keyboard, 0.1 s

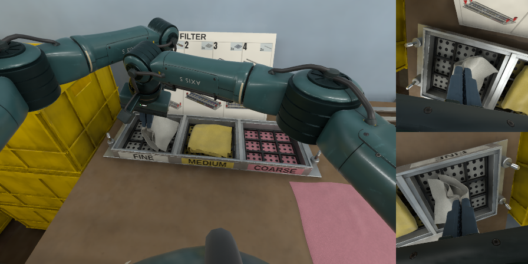R -144 352 416, -20 95 25, -97 -22 6, 3. L -130 351 512, -21 98 3, 97 22 -13, 2. Base. Head 6 43. Camera 465, 0 68 73, 100 0 0

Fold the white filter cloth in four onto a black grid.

R> a2 f1 w1 j1 x3 L> a2 f1 x2
